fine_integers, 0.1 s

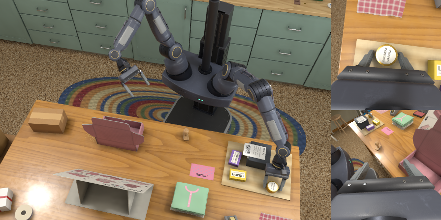R 423 -205 248, 24 76 -60, 94 -35 -6, 101. L 526 618 29, 52 14 -85, 26 -97 0, 71. Base. Camera 1338 440 1627, -51 -27 -82, -46 89 -1
42269,-20529,24778,-19911,-13393,-9382,10100,52604,61827,2893,-29282,-3836,-8453,7145,0,0,0

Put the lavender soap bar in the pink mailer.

42263,-20532,24779,-19911,-13393,-9382,10100,52583,61818,2914,-29274,-3842,-8482,5287,-6,-5,0
